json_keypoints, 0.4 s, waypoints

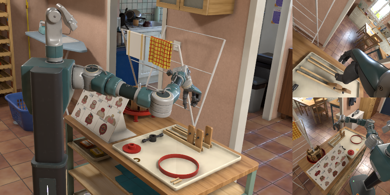R 298 -656 208, 0 1 -100, 64 -77 -1, 41, tips 15 19 124, 24 74 125, 6 75 125, -10 40 66, -21 39 60. Base. Camera -1501 -371 903, 94 -3 -35, -1 -100 5
{"arm": {"points": [298.0, -657.1, 328.4, 278.7, -632.6, 208.5, 317.6, -679.5, 208.2], "thumb": [14.8, 18.5, 124.2], "index": [23.6, 74.4, 125.1], "middle": [6.4, 74.6, 125.1], "ring": [-9.6, 40.0, 66.0], "little": [-21.1, 39.0, 59.6]}, "base": [0.0, 0.0, 0.000]}

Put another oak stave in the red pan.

{"arm": {"points": [229.9, -743.7, 312.3, 210.8, -720.5, 192.2, 249.7, -766.7, 192.3], "thumb": [14.8, 19.4, 124.5], "index": [23.6, 74.5, 125.1], "middle": [6.1, 74.9, 124.8], "ring": [-9.7, 40.1, 65.6], "little": [-20.9, 38.9, 59.6]}}
